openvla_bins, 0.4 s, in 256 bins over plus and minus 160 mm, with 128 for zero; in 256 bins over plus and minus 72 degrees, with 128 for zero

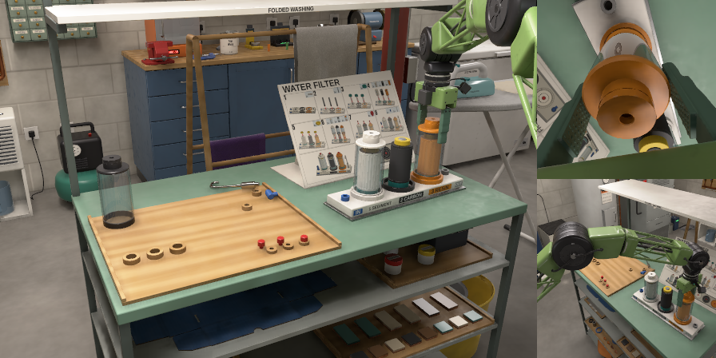R 435 -114 1443, 1 93 37, 41 33 -85, 73. Base. Camera 592, 0 -93 -38

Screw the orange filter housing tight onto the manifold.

128 128 128 129 187 152 150 128 128 128
